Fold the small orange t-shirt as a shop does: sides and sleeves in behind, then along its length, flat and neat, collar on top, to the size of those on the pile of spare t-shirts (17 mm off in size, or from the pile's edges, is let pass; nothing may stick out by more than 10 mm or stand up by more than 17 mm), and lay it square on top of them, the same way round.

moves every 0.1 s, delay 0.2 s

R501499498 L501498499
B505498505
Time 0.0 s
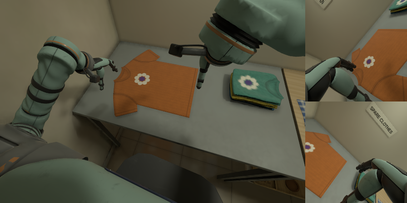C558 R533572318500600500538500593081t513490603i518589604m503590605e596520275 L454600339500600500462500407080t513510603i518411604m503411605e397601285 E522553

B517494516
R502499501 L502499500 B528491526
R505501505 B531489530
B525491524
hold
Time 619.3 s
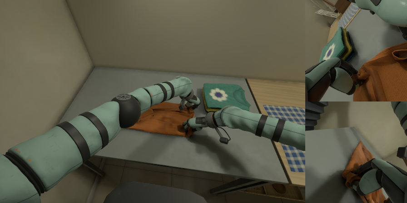C551 R541648324487599507405485527000t514536601i518549604m504549604e616579269 L547648356487599509402488485000t513465601i517453604m504453603e480578303 E508546

R497501500501500501500i498478489 L495501498t504472484i498522489m501508497
R497501499500500501500t503528483m500489495 L496501498500500501500
hold
Ri499477488 Lt504470483i498523488m501508496
R499500500 Lt504470482m500509496
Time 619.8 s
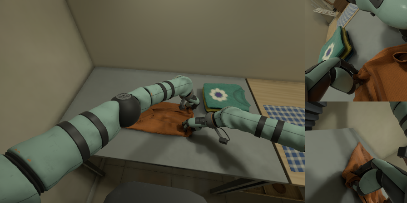C551 R540648324484598508405483527000t513535602i517548605m504548604e616580269 L546648356485598509402486486000t514465602i518454604m504456603e480577304 E508546

Rt504529483
Lt504469481i498524487m500509495
hold
Rm499489495
Ri499476488 Lm501508495
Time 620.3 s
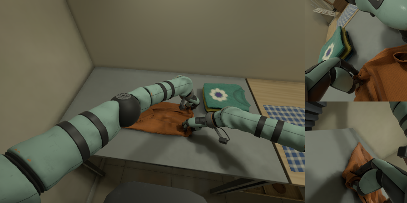C551 R540648325484598508405483527000t513535602i517549605m505548604e616580269 L546648356485598508402486486000t513465603i518454605m502458603e480577304 E508546

hold
R498499499 L496500499
R498496499500500499500t504530482m501488494 L495497500500500499500i498525487
R497492500500500498500i498476487 L494493500500500498500
R494488500499500497500 L493488500501500497500t505469481i498525486
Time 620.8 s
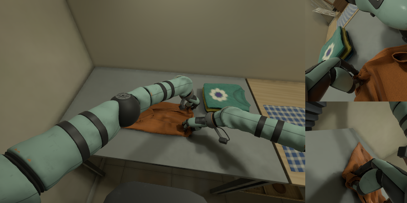C551 R540647324484598508405483527000t514535602i518548605m503547604e616580269 L546647356485598508402486486000t513465603i518454605m502459603e477577305 E508546

R491484499499500496500 L491484499501500496500t505468481i498525486m502508496
R490482499500500496500 L489481500500500496500
R488482499500500496500 L487481500500501496500
R487484500499500496500 L487483501500501496500t505468480i497527485m503509495
R487486500499500497500 L487486501500501496500
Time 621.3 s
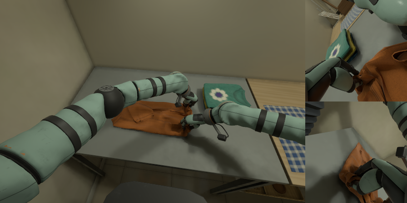C552 R537641324491599507404489527000t514535602i518548605m505547605e615572273 L542641356491599510401492486000t513464603i518454606m502458603e463575311 E508546

R489489499500500497500 L488489501500501497500
R491491500 L490492500
R493494499500500499500 L493494499500500499500
R496496499 L496496499500500499500
R498498499
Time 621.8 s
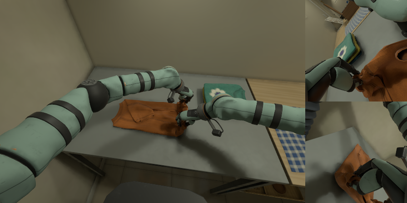C552 R532635325496600507404494527000t514535602i518548605m505547605e613569278 L536635357496599510401497487000t513463603i519455606m502459603e454574314 E508546

hold
hold
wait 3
L500499499
hold
hold
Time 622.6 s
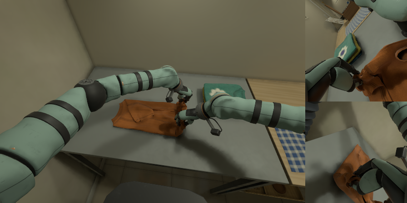C552 R531635325496600506404494527000t514535602i518548605m505547605e612569278 L536635357496599510401498487000t513463603i519455606m502459603e454574314 E508546

R498498499
R496497499 L496497499
R494495499 L493495500
R490492500501500499500 L490492500
R487490501 L488490500499501499500
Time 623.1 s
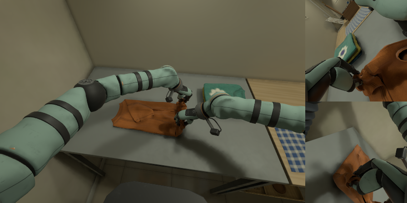C552 R530634325496600506404494527000t514535602i518548605m505547605e612569279 L535634358496599510401498487000t513463603i519455606m502459603e453574314 E508546

R485489501 L485488501
R483487501 L483487501
R482485501501500499500 L483486501
R482485501 L483485501499501499500
R483485501 L483484502e486491503
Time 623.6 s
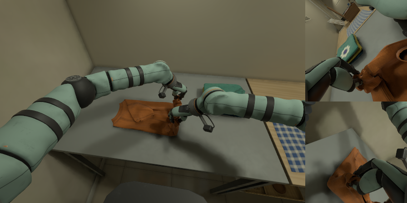C552 R522628326497600507404496527000t514535602i518548605m505547605e607566283 L527628359497600509401498488000t513463603i519455606m502459603e444571316 E508546

R484485501 L484484501499501500500
R484484501501500500500 L485484501
R484484501 L485484501
R484484501 L485484501
R484484501500501499500 L484484501499501500500
